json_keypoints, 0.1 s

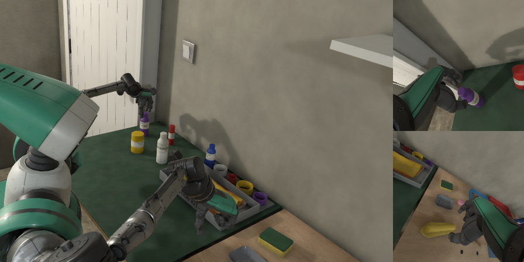R 460 -149 220, 0 0 -100, 98 19 0, 38, tips 15 10 124, 15 83 125, 6 43 75, -10 40 66, -21 39 59. L 410 767 119, 8 12 -99, -55 -82 -14, 47, tips 15 -15 125, 24 -76 125, 7 -77 125, -10 -40 66, -22 -39 60. Base. Camera 170 -845 850, 26 86 -44, 96 -24 11
{"right": {"points": [460.3, -149.0, 339.9, 431.7, -154.5, 220.0, 488.5, -143.7, 219.8], "thumb": [15.0, 10.4, 124.2], "index": [14.6, 83.1, 124.9], "middle": [5.7, 43.4, 74.6], "ring": [-9.8, 40.4, 65.8], "little": [-21.4, 39.0, 59.4]}, "left": {"points": [399.6, 752.7, 237.9, 391.2, 739.2, 114.4, 427.9, 794.3, 124.0], "thumb": [15.3, -14.6, 124.7], "index": [23.9, -76.2, 125.5], "middle": [6.5, -76.9, 125.4], "ring": [-10.1, -40.0, 65.9], "little": [-21.7, -39.2, 59.7]}, "base": [0.0, 0.0, 0.000]}

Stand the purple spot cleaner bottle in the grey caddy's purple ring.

{"right": {"points": [460.4, -149.2, 339.8, 431.9, -154.6, 219.9, 488.4, -143.9, 219.8], "thumb": [15.0, 11.1, 124.2], "middle": [5.7, 43.4, 74.7], "ring": [-9.8, 40.4, 65.5], "little": [-21.2, 39.5, 59.6]}, "left": {"points": [398.8, 752.3, 229.5, 392.7, 742.0, 106.5, 425.1, 790.7, 115.0], "thumb": [15.3, -18.6, 124.7], "index": [23.9, -71.1, 125.5], "middle": [6.5, -71.9, 125.4], "ring": [-10.1, -40.0, 66.0], "little": [-21.5, -39.2, 59.8]}}
